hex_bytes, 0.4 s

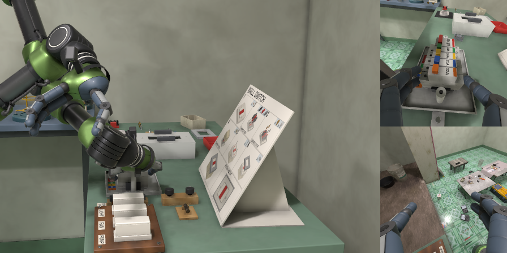R -217 199 864, -17 56 -81, -98 0 20, 104, tips 0 -61 145, 12 60 146, -12 60 146. L -143 417 1282, -16 56 82, 98 1 19, 79, tips 0 46 145, 12 -50 147, -12 -50 147. Base. Camera 468, 0 22 98, 100 -2 0

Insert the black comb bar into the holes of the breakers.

8028057FF8008008002C2800800800800800800800800800BF18C37598008008000008009458118006E38018006E3801800800800
